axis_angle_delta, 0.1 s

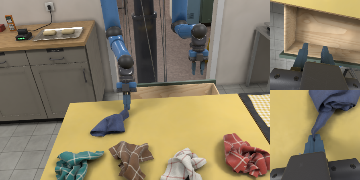R 621 -116 833, 55 -3 -84, -6 -100 -1, 5. L 413 269 890, 13 0 -99, -1 -100 0, 34. Base. Camera 1580 -21 1547, -84 -4 -54, 0 100 -7

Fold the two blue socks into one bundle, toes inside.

right position: -1.5 0.1 0.7; rotation: -0.16 -0.61 0.77 3.2; gripper: 0.0
left position: -0.3 0.0 0.2; rotation: 0.02 -1.00 0.00 0.3
base: 0.0 0.0 0.0
